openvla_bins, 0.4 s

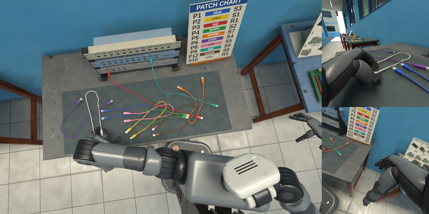R 682 109 969, -30 24 92, -6 -97 23, 96, tips 17 -13 122, 29 106 123, 6 107 125, -18 107 121. L -366 142 1177, -17 -50 85, 95 15 28, 15, tips 20 -33 123, 25 -65 124, 6 -65 125, -13 -40 66. Base. Camera 1196, 0 -21 -98

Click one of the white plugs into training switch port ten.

128 128 128 128 128 128 255 128 128 128 128 128 128 128 128 128 128 128 128 128 129 127 128 128 128 71 126 131 128 128 128 128 128 128 128 128 128 128 128 128 128
